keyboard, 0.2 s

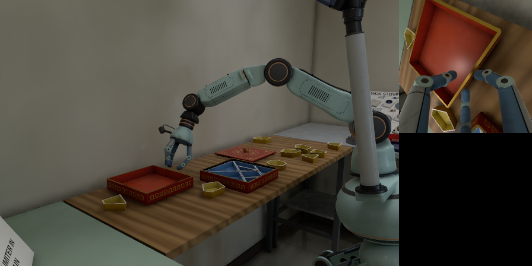R -106 378 1255, -33 87 -38, 57 50 65, 39, tips 0 -27 147, 24 13 146, -24 14 146. Base. Camera 447, 0 20 98, 100 0 0

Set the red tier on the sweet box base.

> d1 f15 s2 x1
